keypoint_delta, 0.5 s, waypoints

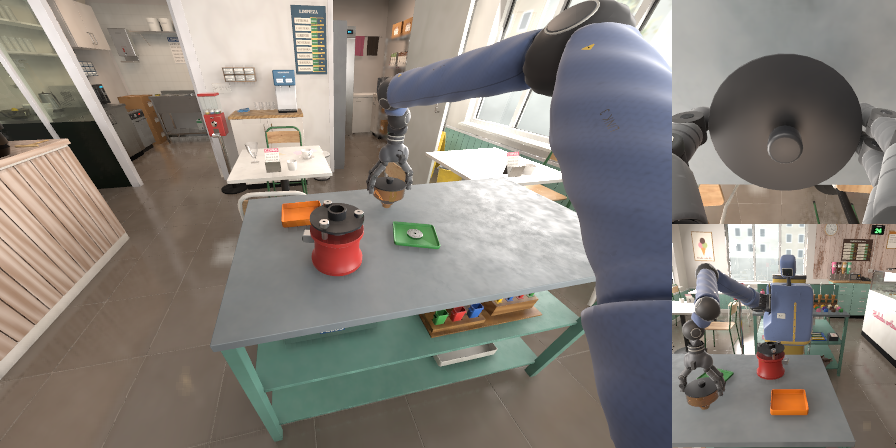R 220 401 851, 1 100 0, -99 1 -12, 140, tips 0 -83 177, 15 79 178, -15 80 178. Camera 1335, 0 57 82, 100 0 0

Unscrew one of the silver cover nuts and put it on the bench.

R500497500513501502488501499t500491500i500512500m500510500
